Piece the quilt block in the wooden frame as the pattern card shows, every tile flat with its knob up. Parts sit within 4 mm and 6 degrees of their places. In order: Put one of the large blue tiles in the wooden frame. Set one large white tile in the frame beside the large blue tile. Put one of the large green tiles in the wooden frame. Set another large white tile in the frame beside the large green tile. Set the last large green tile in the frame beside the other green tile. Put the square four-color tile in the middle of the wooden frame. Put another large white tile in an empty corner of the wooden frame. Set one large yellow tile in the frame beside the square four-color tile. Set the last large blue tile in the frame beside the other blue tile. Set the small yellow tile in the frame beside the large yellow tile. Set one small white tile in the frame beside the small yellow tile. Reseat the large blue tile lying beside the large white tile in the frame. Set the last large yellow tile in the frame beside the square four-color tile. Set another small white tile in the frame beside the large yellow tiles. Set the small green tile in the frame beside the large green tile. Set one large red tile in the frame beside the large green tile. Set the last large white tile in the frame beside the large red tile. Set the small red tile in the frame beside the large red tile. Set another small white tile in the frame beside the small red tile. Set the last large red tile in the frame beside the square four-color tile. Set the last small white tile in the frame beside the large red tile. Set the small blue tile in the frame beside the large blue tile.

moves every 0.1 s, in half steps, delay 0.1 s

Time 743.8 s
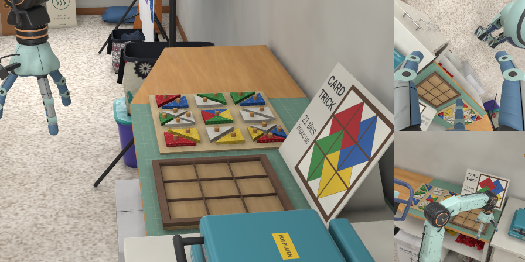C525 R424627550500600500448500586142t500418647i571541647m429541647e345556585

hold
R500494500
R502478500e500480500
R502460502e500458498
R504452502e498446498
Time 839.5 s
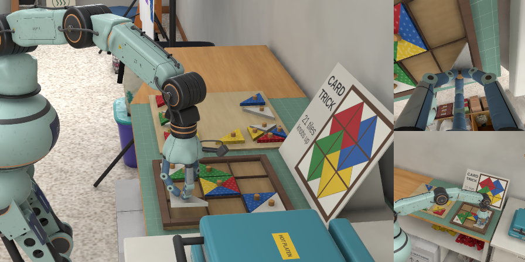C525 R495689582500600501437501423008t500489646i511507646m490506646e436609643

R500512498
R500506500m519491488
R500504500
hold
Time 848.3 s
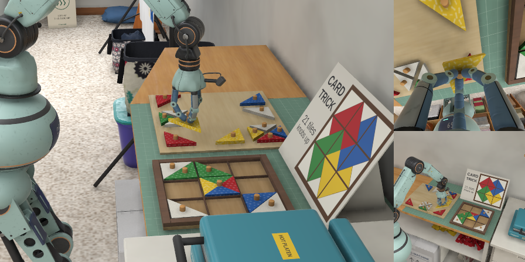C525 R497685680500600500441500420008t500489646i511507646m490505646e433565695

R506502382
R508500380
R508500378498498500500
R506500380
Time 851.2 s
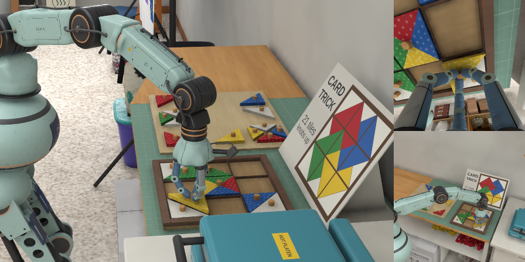C525 R501694590500600500442500418008t500489646i511506646m490505646e439610646

R500512500
R500512500
R500512500
R500510500
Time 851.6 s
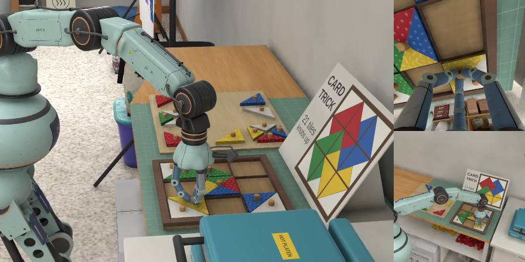C525 R501697590500600500442500418008t500489646i511506646m490505646e439611646

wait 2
Rt500507497i490494495m510496495
Rt500500501i499500500m501500500
R500500500t500498500i502501500m498501500
R500498500t500496500i504502500m497502500
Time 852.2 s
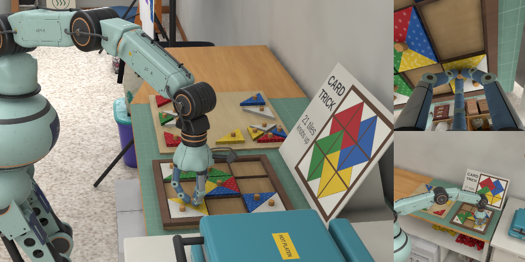C525 R501697590500600500442500418009t500488646i512506647m490506646e439612646

R500490500t500494499i505503499m494503499
R500480500t500494500i505503500m494503500
R500468504t500496500i502502500m496503500
R502460512
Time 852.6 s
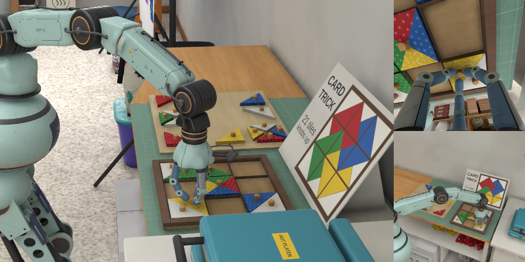C525 R501695590500600500442500418020t500482646i516509646m485508646e439610646

R510464532500498498500
R517472554
R523484582502498498500
R531494604502498498500
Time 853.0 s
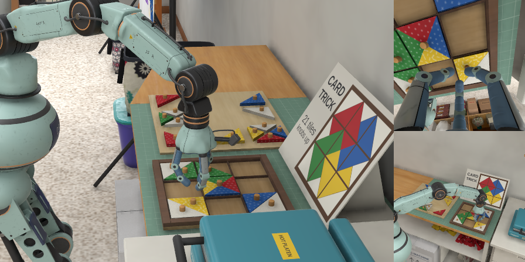C525 R503688596501600500443500418023t500481646i517510646m483510646e439601651

R534500618502498498500
R534500620502498496500
R536498624502498496500
R536498622502498496500
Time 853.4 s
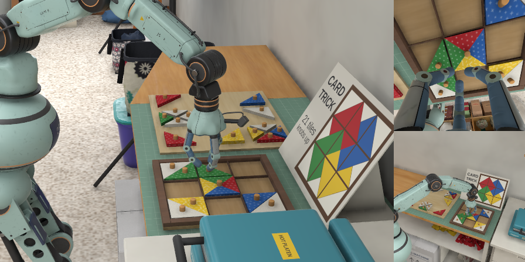C525 R510687621503600501444502417023t500481646i517510646m483510646e442590664

R536500622502498496500
R534500620502498496500
R534500622502496498500
R536500622502496498500
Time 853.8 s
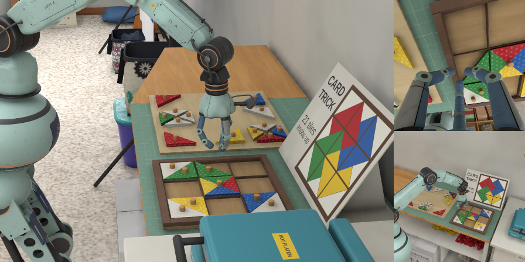C525 R518687647506600501445504416023t500481646i517510646m483510646e444584677

R536500622502498496500
R536500622502498496500
R536500622502498496500
R536500622502498496500
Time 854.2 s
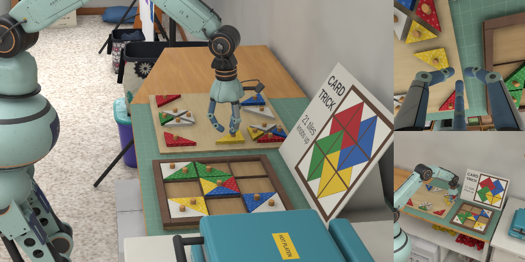C525 R526687674508600502447506415023t500481646i517510646m483510646e447583690

R534500622502498496500
R534500622502496496500
R534500620502496496500
R536500622502498496500
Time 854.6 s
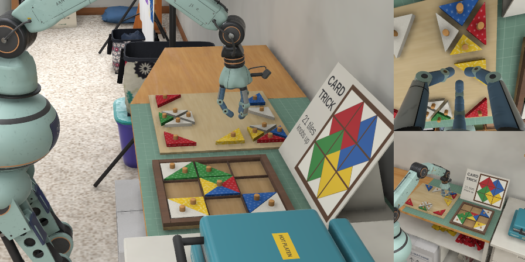C525 R533687700511599503449508414023t500481646i517510646m483510646e450585703

R536500620502498494500
R536502620
R536500624502498496500
R534500618502498496500
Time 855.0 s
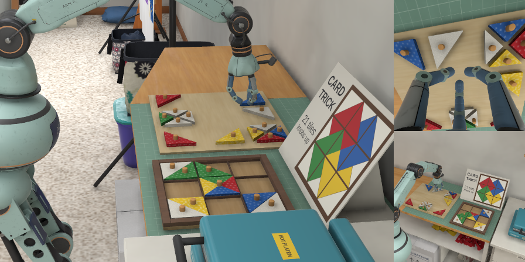C525 R541687727513599504451510413023t500481646i517510646m483510646e453592716

R531502610502498496500
R529504600502498496500
R523504578502498496500
R517506556
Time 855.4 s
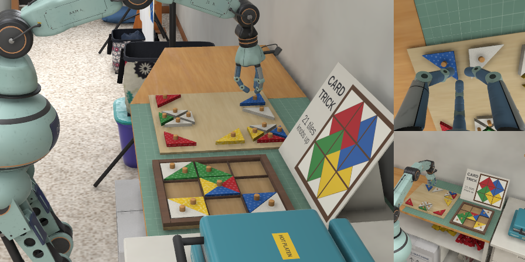C525 R548687751515599504452511413023t500481646i517510646m483510646e457606727

R508508530
R504508514500498498500
R502506504
R500508500
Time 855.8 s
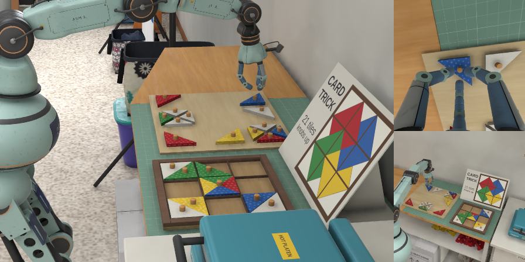C525 R551689759517598505453512412023t500481646i517510646m483510646e458615732

R502506500
R502504500
hold
hold
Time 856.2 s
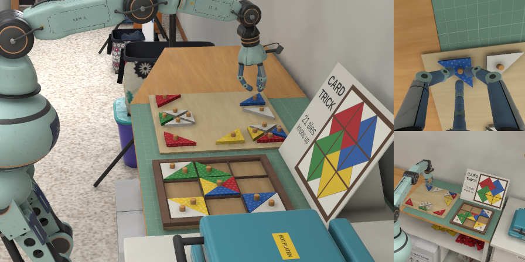C525 R551690759517598505454512412023t500481646i517510646m483510646e458616732

hold
R496508500500500502500
R494518500
R496526500500500502500
R498528500
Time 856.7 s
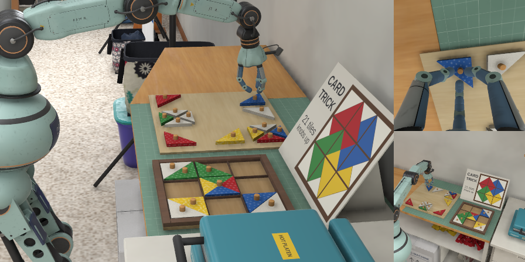C525 R550692759516599505454512412023t500481646i517510646m483510646e458617732

R500524500
R500518500
hold
hold
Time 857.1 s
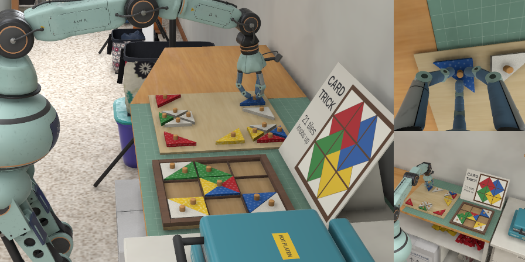C525 R550697759516599505453512412023t500481646i517510646m483510646e458620732

Rt500504500i496497500m503498500
hold
Rt500504500m503498500
Rt500504500i496498500m504498500
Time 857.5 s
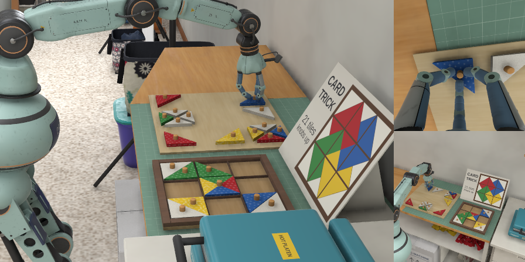C525 R550697759516599505453512412018t500483646i514509646m485509646e458620732

Rt500504500i496498500m504498500
Rt500504500i496498500m504498500
Ri500499500m504497500
Rt500502499i497498498m503498498
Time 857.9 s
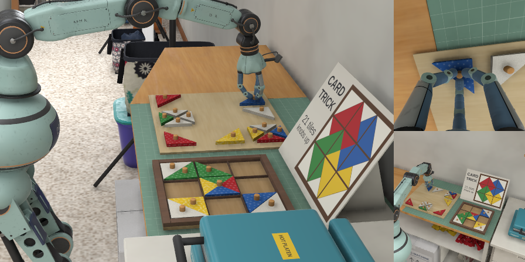C525 R550697759516599505453512412011t500487647i512507647m488507647e458620732

Rt500503498i495497497m504497497
R494502498498500504500m503498497
R488500496498500506500m503498498
R478500494498500510500
R472500490496500512500
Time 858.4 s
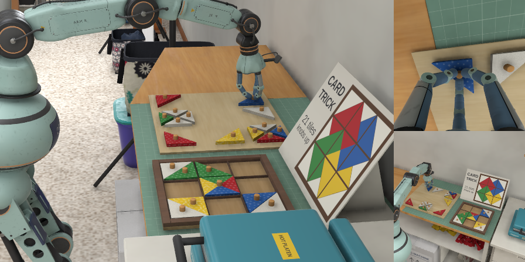C525 R549697759514599504453510412010t500487646i511507646m488507646e458620732

R470500490494500514500
R470500490496500514500
R476502492496500512500
R482500494498500508500t500502500i497498499m503499499
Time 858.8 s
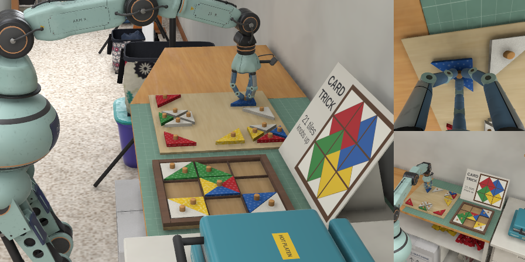C525 R542697757504600501453503412010t500487646i511507646m488507646e458618732

R490502498498500504500t500501500i499499500m501500500
Rt500499500i501501500m499500500
Rt500497500i503502500m497501500
Rt500495500i504503500m495502500
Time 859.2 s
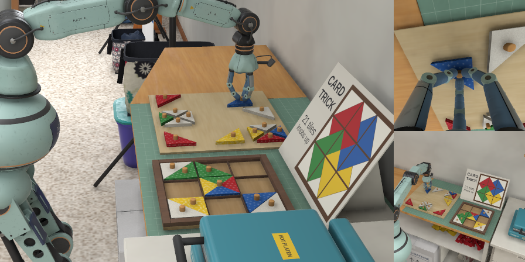C525 R540697756501600500453500412011t500487647i512507647m488507647e458617732

Rm496502500
Rt500497500i503502500
Rt500498500
hold
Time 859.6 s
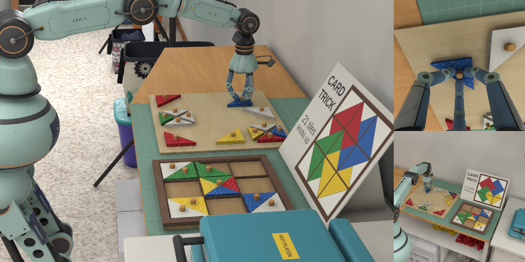C525 R540697756500600500453500412021t500482647i516510647m484509647e458617732

Ri501500500
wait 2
R500502500
R500504500t500505500i495497500m504498500
hold
Rt500505500m504498500
Rt500505500i495497500m505497500
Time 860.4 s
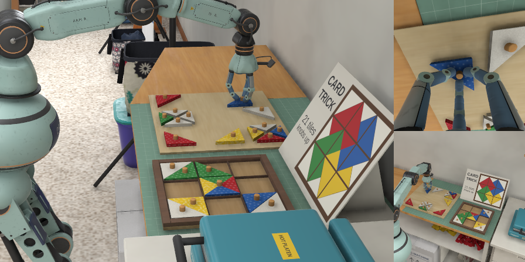C525 R540698756500600500453500412016t500484647i514508647m486508647e458618732

Rt500505500i495497500m505497500
Rt500500499i499499500
Rt500504498i495497497m505497497
Rt500510495i488493492m512493493
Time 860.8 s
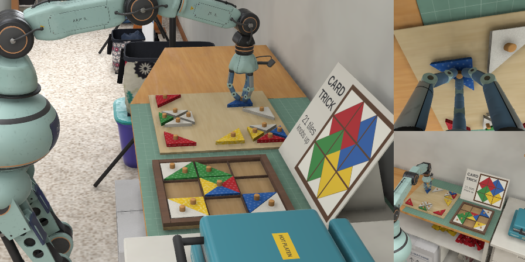C525 R540698756500600500453500412011t500487648i512507648m489507648e458618732

Rt500516492i481489487m517490488
Rt500516492i480489487m518490488
R500498500m518490488
R500488500
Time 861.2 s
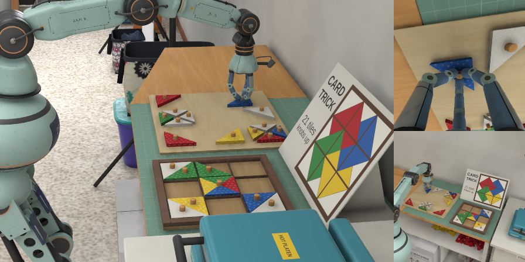C525 R540698756500600500453500412008t500488646i510506646m490506646e458618732

R500474500
R498458496
R498448488500496500500
R494454466500486502500
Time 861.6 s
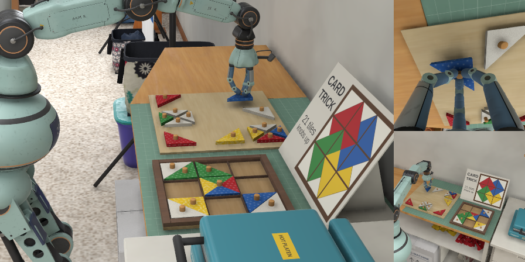C525 R539691756500600500453500412008t500488646i510507646m490506646e457614732

R489466442500476502500
R483482412500464500500
R477492390500456500500
R474498380500452500500
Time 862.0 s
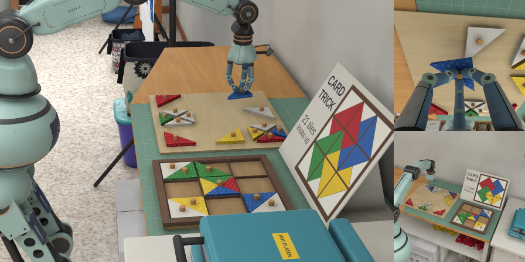C525 R536685741500600500473500404008t500489646i510507646m490506646e455601725

R474500372500448502500
R474500372500448502500
R474500374500448500500
R474500372498446500500t500514492i482488488
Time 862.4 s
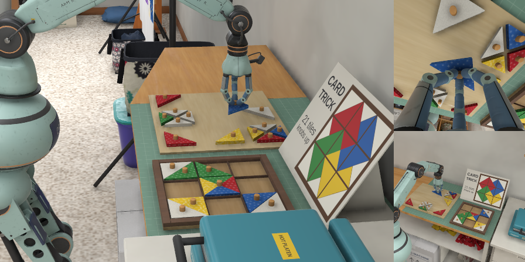C525 R531685713500600501511501401008t500489646i510507646m490506646e452589711

R474500372498446500500
R474498372500448500500
R474500372500448502500
R476500374498448502500
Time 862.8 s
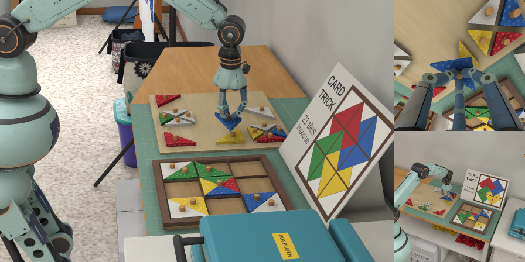C525 R525685685500600501549501413008t500488646i511506647m490506646e449583698

R476500374498448500500
R477500384498452500500
R479500396498456500500
R483500420500466500500
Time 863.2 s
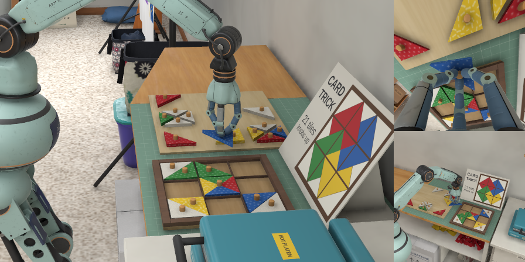C525 R520685659500600500578500437008t500488646i511506647m490506646e446583685

R487500442500476500500
R494500466498486500500
R498500486
hold
